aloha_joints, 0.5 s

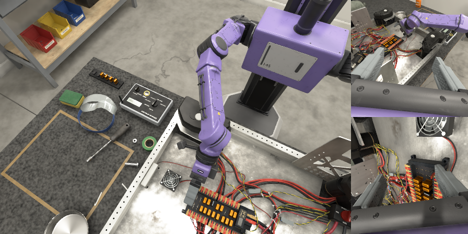R joints 113 8 57 46 89 56 110, 790 -106 126, 69 5 -72, -72 -6 -69, 94. L joints 147 75 88 114 104 76 -25, 415 192 408, 61 -67 -41, -77 -61 -15, 94. Torso joints 545. Camera 905 -90 845, -40 -25 -88, -49 87 -2
[2.561, 1.312, 1.543, 1.990, 1.817, 1.324, -0.434, 1.00, 1.972, 0.142, 0.988, 0.800, 1.546, 0.976, 1.914, 1.00, 0.545]

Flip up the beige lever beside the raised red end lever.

[2.562, 1.312, 1.543, 1.990, 1.817, 1.324, -0.433, 1.00, 2.009, 0.180, 0.968, 0.912, 1.514, 0.953, 2.003, 1.00, 0.545]
